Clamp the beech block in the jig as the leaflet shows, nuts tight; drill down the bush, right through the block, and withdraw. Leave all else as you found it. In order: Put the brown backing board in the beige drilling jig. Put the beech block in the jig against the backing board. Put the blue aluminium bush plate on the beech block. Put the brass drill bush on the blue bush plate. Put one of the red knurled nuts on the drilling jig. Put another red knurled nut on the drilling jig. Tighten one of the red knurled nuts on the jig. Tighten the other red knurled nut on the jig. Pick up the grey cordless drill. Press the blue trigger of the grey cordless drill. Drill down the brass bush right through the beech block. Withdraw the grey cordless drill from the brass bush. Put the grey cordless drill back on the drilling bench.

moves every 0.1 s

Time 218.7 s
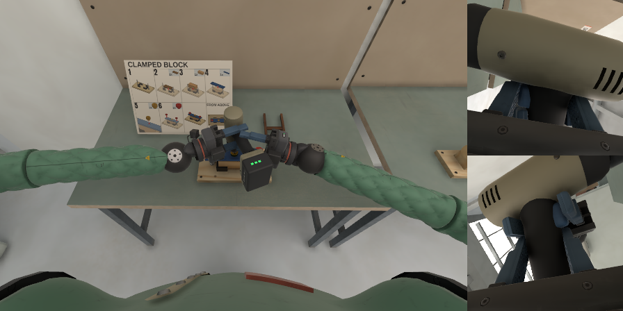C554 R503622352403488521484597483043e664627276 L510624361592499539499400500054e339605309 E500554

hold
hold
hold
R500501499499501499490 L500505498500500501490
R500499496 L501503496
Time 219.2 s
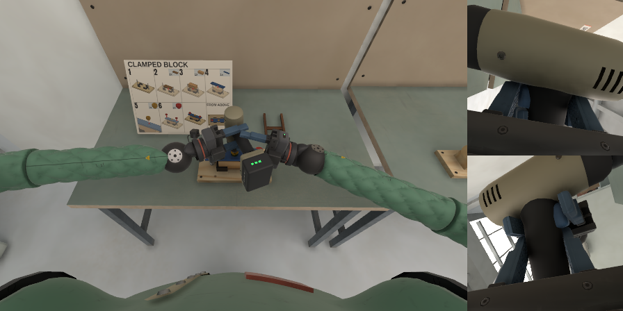C554 R503622352403487522483597484043e663628274 L510624360592498539499400499054e339604309 E500554

R500497496 L500500497
R500492497 L500495497499500501530
R499487497 L500491497
R499485496 L500487496
R500485496500500500500 L500486496500500500500
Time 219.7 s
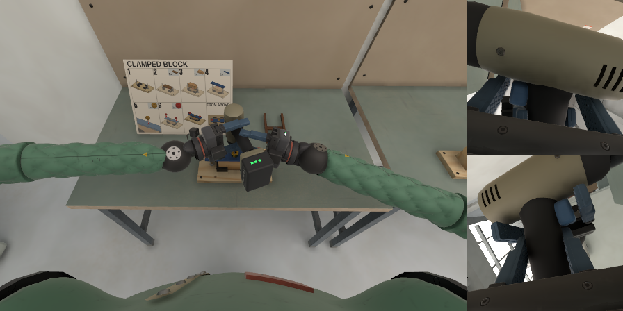C555 R503618350403489523485597483043e666623275 L510620358592499539499400500083e339599310 E500554

R501485497 L499488498
R500488498 L500491499
R500491498 L500493499
R500491499 L500496499
L500497499
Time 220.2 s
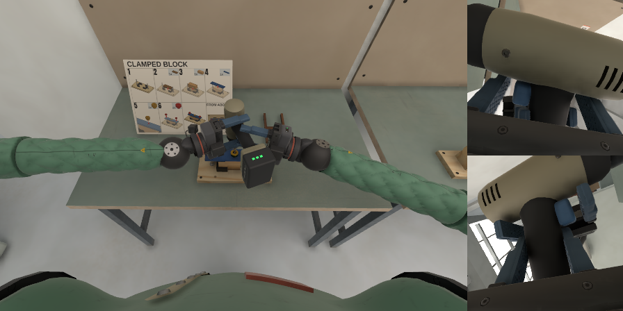C555 R503614350403489523485597483042e667621276 L510617358592499539499400500083e338596312 E500554

hold
L499499498
L494499495
L486499492
R499497498 L476499488
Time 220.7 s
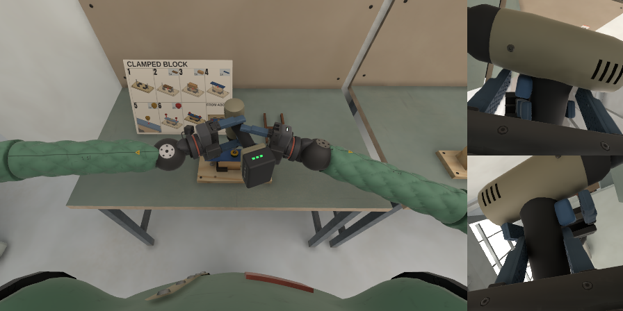C555 R503614350403489523485597483042e667621276 L506617356592500539499400500083e335596309 E500554

L468499485
L466498485498501501500
L467497487497503502500e477495461
R500497499 L471495488496504501500e480495464
L479495491496503501500e488495476
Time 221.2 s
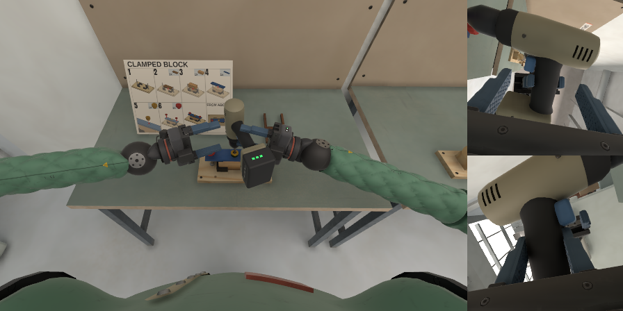C554 R504614350403489523485597484042e667621277 L489616350593503536501400505083e323593288 E500554

L489495495496503501500e493493491
L495495497497503502500
L496496497497502502500
L495496497496502502500
L494496496496503501500
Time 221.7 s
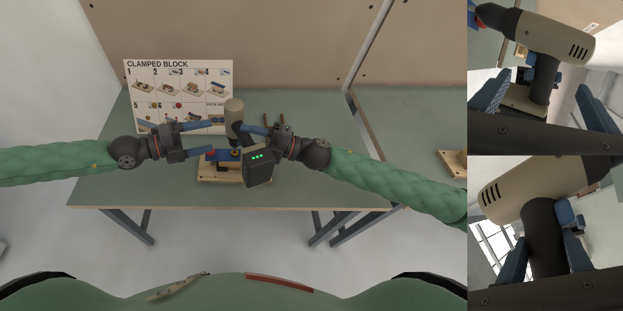C554 R504614350403489523485597483042e667621277 L485614349595508531505401512083e319583286 E500554

L494495496497503501500
L494495496497503502500
L494495496496503502500e500468512
L494495497496503502500e499468511
L493497497496503502500e502471511
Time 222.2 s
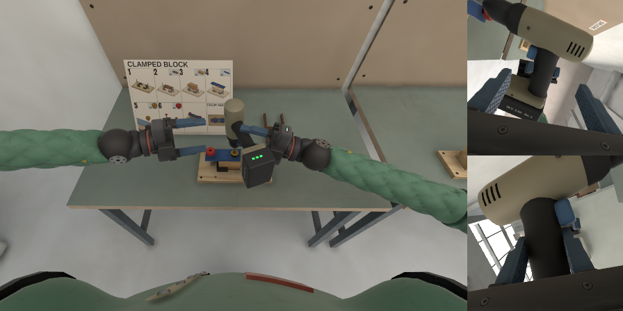C554 R504614350403489523485597484042e667621277 L480612348596513526508402518083e317566291 E500554

L492496497496503502500
L491495496496504502500
L491494496495504503500e502462510
L490494496495504503500e504465508
L490495496495504502500e505469508
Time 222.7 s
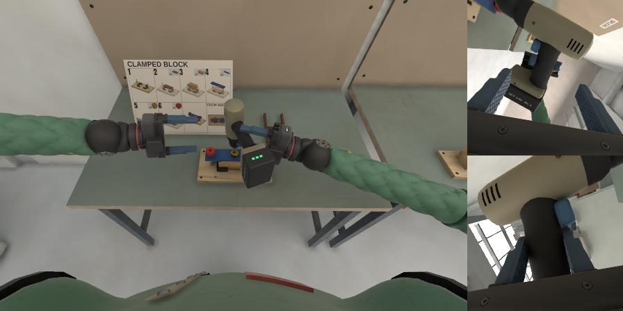C555 R504614350403489523485597484042e667621276 L475611347597518518513404525083e316549292 E500554

L490495496495504502500e505468508
L489495496494504503500e507467508
L488494497495505503500
L493496498497503502500
L498498498
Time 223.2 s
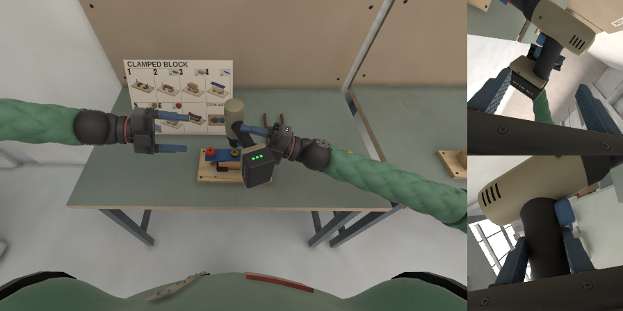C554 R504614350403489523485597484042e667621277 L470609346597523511518407532083e318533293 E500554

hold
hold
R500493500
R500491502
R500492502
